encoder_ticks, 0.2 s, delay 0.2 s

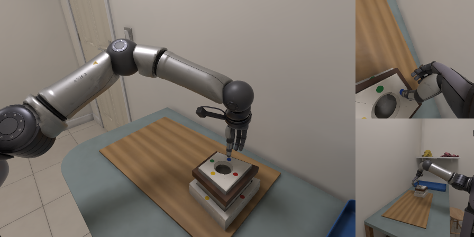R joints 132 50 -100 80 -97 74 83, 82 -656 135, -19 15 -97, 77 -59 -24, 39, tips 13 13 105, 18 65 106, 3 65 105, -10 63 102. Torso joints 721. Base. Camera -369 -431 531, 85 -14 -50, -19 -98 -5
3555,2614,914,2957,942,2885,2998,39,13,13,105,18,65,106,3,65,105,-10,63,102,721,0,0,2048

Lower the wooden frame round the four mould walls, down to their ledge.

3624,2414,836,3304,1099,2871,2704,55,13,5,105,18,74,105,3,73,105,-10,74,102,721,0,0,2048
